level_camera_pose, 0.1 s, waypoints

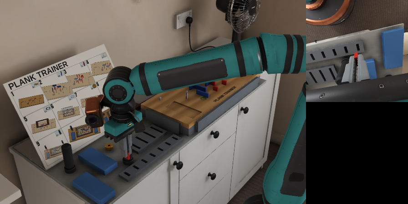R -99 684 883, 0 100 0, -65 0 -76, 6. Camera 792, -1 50 86, 100 3 0
R475671471500600500435500424006

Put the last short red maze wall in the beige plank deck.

R479660478500600500441500419000
